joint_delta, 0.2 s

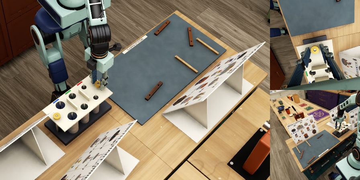R joints 22 24 0 104 0 52 -123, 470 -174 143, 0 1 -100, 98 20 0, 36. Torso joints 406. Base. Camera 1296 -801 1539, -41 42 -81, 62 78 9

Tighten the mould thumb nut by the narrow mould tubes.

R500500500499500500500483 B500500500
